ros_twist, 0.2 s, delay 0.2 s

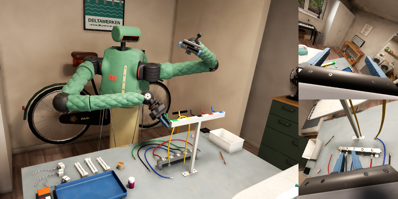R 513 435 234, 19 71 -68, 86 -46 -24, 22. L 448 502 686, 99 -11 -7, -9 -95 29, 110. Camera 1735 472 784, -94 -13 -31, -16 98 8

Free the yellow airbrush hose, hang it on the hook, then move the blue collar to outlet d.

right_twist: {linear: {x: -0.007, y: 0.047, z: -0.268}, angular: {x: 0.36, y: 0.62, z: -0.56}}
right_gripper: {position: 0.026}
left_twist: {linear: {x: -0.002, y: 0.002, z: 0.000}, angular: {x: 0.00, y: 0.00, z: 0.00}}
left_gripper: {position: 0.110}
